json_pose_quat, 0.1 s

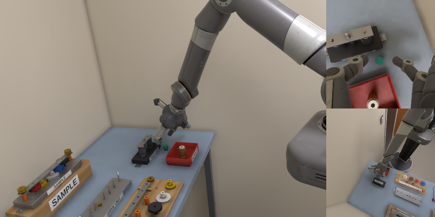R 748 -39 918, 54 -6 -84, 0 -100 7, 54, tips 0 -39 176, 30 119 162, 0 38 178, -30 123 159. Base. Camera -104 815 1527, 65 -66 -37, -74 -66 -13
{"arm": {"position": [0.748, -0.039, 0.918], "rotation": [0.034, 0.959, 0.009, 0.283], "gripper": 0.054, "thumb": [0.000, -0.039, 0.176], "index": [0.030, 0.119, 0.162], "middle": [0.000, 0.038, 0.178], "ring": [-0.030, 0.123, 0.159]}, "base": [0.000, 0.000, 0.000]}

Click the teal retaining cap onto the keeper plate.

{"arm": {"rotation": [0.033, 0.959, 0.009, 0.282], "thumb": [0.000, -0.040, 0.176], "index": [0.030, 0.122, 0.159], "middle": [0.000, 0.037, 0.178], "ring": [-0.030, 0.126, 0.156]}}
